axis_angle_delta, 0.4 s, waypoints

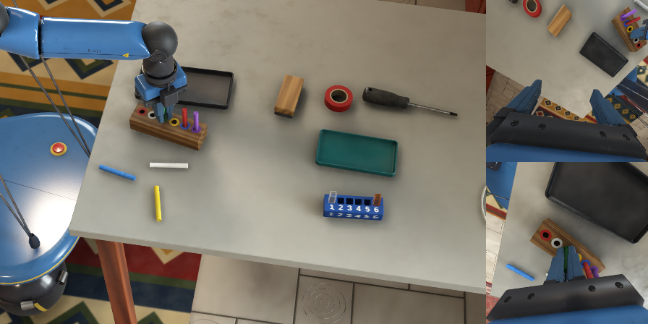R 501 -46 54, 0 0 -100, 69 73 0, 9. L 600 215 271, 2 0 -100, -84 -54 -2, 94. Camera 913 -1014 1424, -13 54 -83, 96 29 4

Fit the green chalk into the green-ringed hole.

right position: 0.0 0.0 -0.2; gripper: 3.4
left position: 0.0 0.0 0.0
